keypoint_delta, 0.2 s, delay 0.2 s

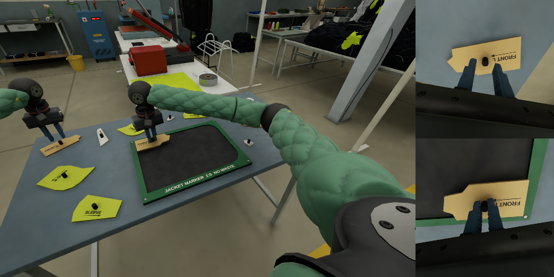R -235 495 600, 0 100 0, -83 0 -56, 12. L -637 486 599, 0 100 0, -87 0 -49, 30. Base. Camera 528, 0 64 77, 100 -1 0

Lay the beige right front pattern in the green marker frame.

R500507498492500495511500508 L499514502 B500500500
